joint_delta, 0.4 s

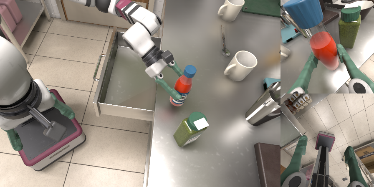R joints 104 -4 15 -157 110 -150, 517 79 1132, 0 0 -100, 0 -100 0, 100. L joints 18 60 88 -144 47 -155, 581 461 1012, 86 23 -45, 26 -97 0, 47. Torso joints 768. Camera 746 117 1553, -36 36 -86, 61 79 8

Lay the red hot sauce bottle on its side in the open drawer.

R490500522498512505500 L483527564490568617493
